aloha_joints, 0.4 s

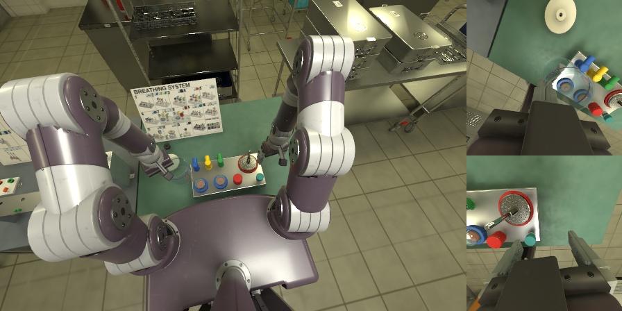R joints 12 29 20 127 3 4 -23, 331 -245 177, 1 0 -100, 14 -99 0, 94. L joints 2 9 38 118 -3 13 24, 330 201 211, 1 1 -100, 39 -92 -1, 5. Torso joints 848. Base. Camera 6 -12 884, 46 -9 -88, -20 -98 0
[0.035, 0.159, 0.672, 2.064, -0.049, 0.232, 0.411, 0.05, 0.210, 0.504, 0.347, 2.214, 0.050, 0.070, -0.396, 1.00, 0.848, 0.000, 0.000, 0.000]

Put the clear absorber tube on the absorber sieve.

[-0.325, 0.130, 0.556, 2.009, 0.015, 0.432, 0.578, 0.00, 0.536, 0.508, 0.527, 2.069, -0.203, 0.031, -0.351, 1.00, 0.848, 0.000, 0.000, 0.000]
